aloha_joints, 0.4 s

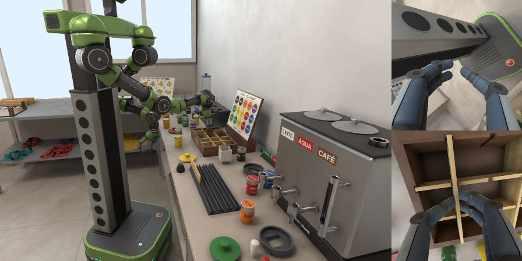R joints -56 46 49 27 -76 113, 441 356 848, 15 -7 -99, 47 -87 13, 0, tips 0 -8 144, 12 9 146, -12 9 146. L joints 2 -56 130 0 -74 -142, 42 165 730, -49 -42 -77, 59 49 -64, 12, tips 0 15 145, 12 -14 146, -12 -14 147. Torso joints 577. Base. Camera 762 -1048 1358, -26 90 -34, 96 28 0
[0.030, -0.976, 2.268, 0.003, -1.290, -2.472, 0.10, 0.000, 0.015, 0.145, 0.012, -0.014, 0.146, -0.012, -0.014, 0.147, -0.974, 0.800, 0.861, 0.470, -1.329, 1.966, 0.00, 0.000, -0.008, 0.144, 0.012, 0.009, 0.146, -0.012, 0.009, 0.146, 0.577, 0.000, 0.000, 0.000]

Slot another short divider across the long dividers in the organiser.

[0.031, -0.976, 2.268, 0.003, -1.290, -2.472, 0.10, 0.000, 0.014, 0.145, 0.012, -0.014, 0.146, -0.012, -0.014, 0.147, -0.975, 0.803, 0.824, 0.474, -1.297, 1.950, 0.00, 0.000, 0.013, 0.133, 0.012, -0.012, 0.135, -0.012, -0.011, 0.136, 0.577, 0.000, 0.000, 0.000]
